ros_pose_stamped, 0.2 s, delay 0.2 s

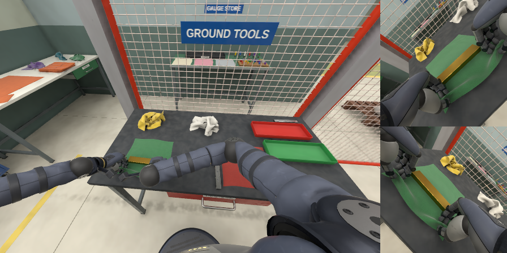R 449 62 865, 0 0 -100, 99 -12 0, 10, tips 15 33 124, 21 57 126, 4 58 126, -12 55 122, -28 59 110. L 517 232 866, 0 0 -100, -86 52 0, 8, tips 15 -35 125, 21 -59 126, 4 -58 125, -12 -59 122, -28 -61 109. Base. Head -15 45. Camera 128 -21 1479, 68 -18 -71, -26 -97 0
right_pose: {position: {x: 0.4493, y: 0.0625, z: 0.8654}, orientation: {x: -0.750, y: -0.662, z: -0.003, w: 0.000}}
right_gripper: {position: 0.0100}
right_thumb: {thumb_x: 0.0151, thumb_y: 0.0325, thumb_z: 0.1243}
right_index: {index_x: 0.0211, index_y: 0.0574, index_z: 0.1259}
right_middle: {middle_x: 0.0041, middle_y: 0.0577, middle_z: 0.1255}
right_ring: {ring_x: -0.0123, ring_y: 0.0551, ring_z: 0.1220}
right_little: {little_x: -0.0281, little_y: 0.0594, little_z: 0.1097}
left_pose: {position: {x: 0.5166, y: 0.2317, z: 0.8657}, orientation: {x: -0.491, y: 0.871, z: -0.001, w: 0.002}}
left_gripper: {position: 0.0084}
left_thumb: {thumb_x: 0.0151, thumb_y: -0.0349, thumb_z: 0.1247}
left_index: {index_x: 0.0212, index_y: -0.0587, index_z: 0.1263}
left_middle: {middle_x: 0.0042, middle_y: -0.0578, middle_z: 0.1255}
left_ring: {ring_x: -0.0124, ring_y: -0.0586, ring_z: 0.1218}
left_little: {little_x: -0.0277, little_y: -0.0606, little_z: 0.1091}
base: {forward: 0.0000, left: 0.0000, turn_left: 0.000}
head: {pan: -0.260, tilt: 0.786}

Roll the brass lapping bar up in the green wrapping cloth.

right_pose: {position: {x: 0.4520, y: 0.0620, z: 0.8635}, orientation: {x: -0.750, y: -0.661, z: -0.001, w: 0.001}}
right_gripper: {position: 0.0000}
right_thumb: {thumb_x: 0.0152, thumb_y: 0.0397, thumb_z: 0.1243}
right_index: {index_x: 0.0212, index_y: 0.0466, index_z: 0.1246}
right_middle: {middle_x: 0.0041, middle_y: 0.0487, middle_z: 0.1256}
right_ring: {ring_x: -0.0122, ring_y: 0.0474, ring_z: 0.1220}
right_little: {little_x: -0.0275, little_y: 0.0498, little_z: 0.1087}
left_pose: {position: {x: 0.5199, y: 0.2303, z: 0.8633}, orientation: {x: -0.491, y: 0.871, z: -0.001, w: 0.002}}
left_gripper: {position: 0.0000}
left_thumb: {thumb_x: 0.0151, thumb_y: -0.0425, thumb_z: 0.1247}
left_index: {index_x: 0.0213, index_y: -0.0482, index_z: 0.1251}
left_middle: {middle_x: 0.0042, middle_y: -0.0498, middle_z: 0.1255}
left_ring: {ring_x: -0.0124, ring_y: -0.0496, ring_z: 0.1218}
left_little: {little_x: -0.0279, little_y: -0.0525, little_z: 0.1092}
base: {forward: -0.0001, left: 0.0000, turn_left: 0.000}
head: {pan: -0.259, tilt: 0.787}
